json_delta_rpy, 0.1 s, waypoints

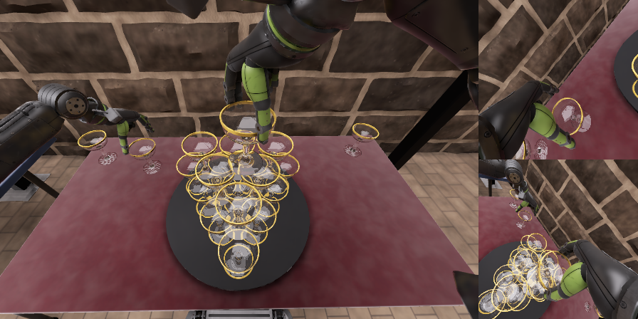R 350 -12 371, 0 -1 -100, 90 43 0, 81, tips 15 -1 125, 24 96 126, 6 95 125, -10 42 56, -22 42 51. L 563 336 132, 0 -1 -100, -94 33 0, 96, tips 15 13 123, 24 -104 125, 6 -106 126, -10 -40 66, -21 -39 59. Base. Head 0 48. Camera 101 2 547, 67 0 -74, 0 -100 0

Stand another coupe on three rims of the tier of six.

{"right": {"position": {"x": -13.1, "y": 15.1, "z": -12.1}, "rotation": {"roll": 0.2, "pitch": 0.2, "yaw": 0.0}, "grip": 0.70, "thumb": {"thumb_x": 0.8, "thumb_y": 12.3, "thumb_z": 1.1}, "index": {"index_x": -1.1, "index_y": -8.2, "index_z": 1.0}, "middle": {"middle_x": 0.1, "middle_y": -4.4, "middle_z": 0.1}, "ring": {"ring_x": -0.5, "ring_y": -0.5, "ring_z": 0.7}, "little": {"little_x": 0.3, "little_y": 0.0, "little_z": -0.1}}, "left": {"position": {"x": 3.0, "y": 5.1, "z": -8.6}, "rotation": {"roll": 0.1, "pitch": -0.2, "yaw": 0.0}, "thumb": {"thumb_x": 0.0, "thumb_y": 0.6, "thumb_z": 0.4}, "index": {"index_x": 0.0, "index_y": -1.8, "index_z": -0.6}, "middle": {"middle_x": -0.1, "middle_y": -0.9, "middle_z": -0.1}, "ring": {"ring_x": -0.1, "ring_y": 0.0, "ring_z": 0.1}, "little": {"little_x": -0.5, "little_y": 0.1, "little_z": -1.0}}, "base": {"forward": 0.0, "left": -0.1, "turn_left": 0.0}, "head": {"pan": -0.4, "tilt": 1.0}}
